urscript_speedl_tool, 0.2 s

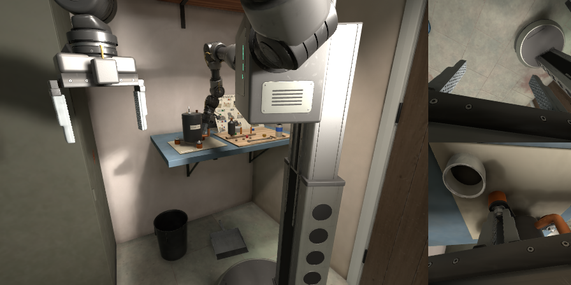R -85 301 1249, -33 89 -31, 69 0 -72, 13. L -191 73 352, 0 100 1, 74 0 68, 110. Base. Camera 356, -1 28 96, 100 3 0

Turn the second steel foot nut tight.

speedl(in_tool([-0.002, 0.005, 0.001, 0.84, 0.00, 1.64]), a=5) # right
rq_move(255) # right
speedl(in_tool([0.000, 0.000, 0.000, 0.00, 0.00, 0.00]), a=5) # left
rq_move(0) # left
set_base([0.000, 0.000, 0.00])
